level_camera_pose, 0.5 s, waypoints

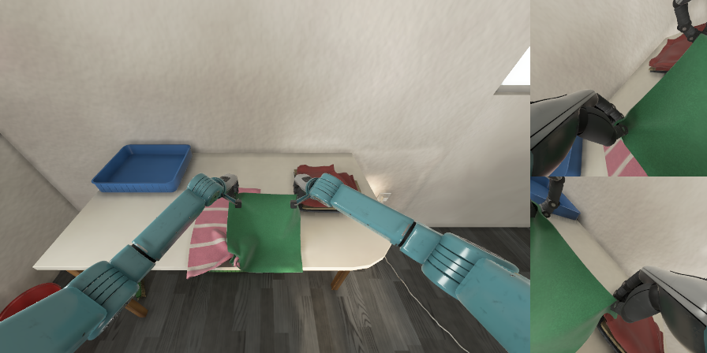R 123 545 495, -3 98 19, -17 -19 97, 0, tips 15 47 121, 21 55 126, 6 54 124. L -118 545 496, 3 98 18, -17 19 -97, 0, tips 17 -45 122, 22 -55 126, 6 -52 124. Base. Head 0 42. Camera 712, 0 67 74, 100 0 0
R531636374497598519483481597000t500500500i500500500m500500500 L471636374503598518483519403000t500500500i500500500m500500500 B500500500 E500500

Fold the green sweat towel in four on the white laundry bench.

R531643379498599515483485597000t505529482i498475486m499490494 L471643379503599515483515403000t503470482i497525487m500510495 B499500500
